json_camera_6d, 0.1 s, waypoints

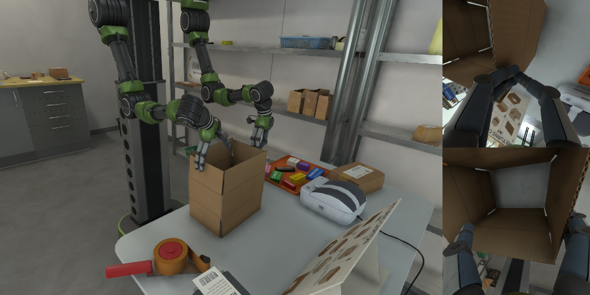R -24 34 932, 12 83 55, -66 48 -58, 126, tips 0 -81 142, 12 81 142, -12 81 142. L 154 6 1043, -23 97 0, 63 15 76, 0, tips 0 5 145, 12 -3 147, -12 -4 146. Base. Camera 666, 4 -92 -39
{"right": {"position": [-0.024, 0.034, 0.932], "rotation": [0.741, 0.288, -0.606, -0.660, 0.479, -0.579], "gripper": 0.126, "thumb": [0.000, -0.081, 0.142], "index": [0.012, 0.081, 0.142], "middle": [-0.012, 0.081, 0.142]}, "left": {"position": [0.154, 0.006, 1.043], "rotation": [-0.739, -0.175, 0.650, 0.633, 0.148, 0.760], "gripper": 0.000, "thumb": [0.000, 0.005, 0.145], "index": [0.012, -0.003, 0.147], "middle": [-0.012, -0.004, 0.146]}, "base": [0.000, 0.000, 0.000]}

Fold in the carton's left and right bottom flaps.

{"right": {"position": [-0.008, 0.035, 0.954], "rotation": [0.741, 0.287, -0.607, -0.659, 0.480, -0.578], "gripper": 0.126, "thumb": [0.000, -0.082, 0.142], "index": [0.012, 0.081, 0.142], "middle": [-0.012, 0.081, 0.143]}, "left": {"position": [0.135, 0.021, 1.026], "rotation": [-0.739, -0.173, 0.651, 0.633, 0.149, 0.759], "gripper": 0.000, "thumb": [0.000, 0.002, 0.144], "index": [0.012, -0.002, 0.145], "middle": [-0.012, -0.002, 0.146]}, "base": [0.000, -0.001, 0.000]}
